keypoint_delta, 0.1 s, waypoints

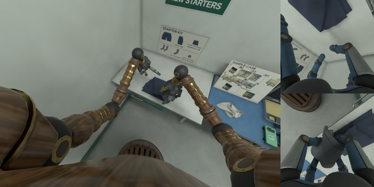R 242 736 431, 0 100 0, 35 0 94, 40, tips 0 -30 178, 30 1 178, 0 30 178, -29 0 179. L 48 701 705, 23 89 40, -45 46 -77, 30, tips 0 24 179, 146 0 157, 0 -25 179, -146 0 158. Base. Head 10 58. Camera 1735, 0 85 53, 100 0 0

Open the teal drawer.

R500500500501500504498500496t500500500i500500500m500500500r500500500 L492515484503499504506491509t500500500i500500500m500500500r500500500 B500500500 E499500
